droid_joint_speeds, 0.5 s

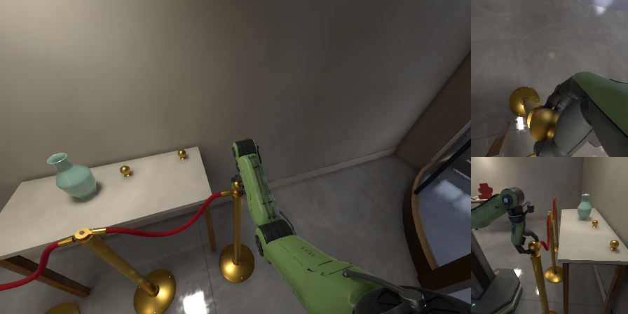R joints 36 2 78 -114 129, 600 -175 941, 40 43 -81, -52 -62 -59, 44, tips 15 17 124, 24 76 125, 7 76 125, -10 43 56. Torso joints 785. Base. Camera 131 -25 1546, 71 -21 -67, -28 -96 0

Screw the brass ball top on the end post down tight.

[-0.03, -0.07, 0.05, 0.01, 1.19, 0.70, 0.000, 0.000, 0.000, 0.000, 0.000, 0.000, 0.000, 0.000, 0.000, 0.000, 0.000, 0.000, 0.000, 0.000, 0.000, 0.000]
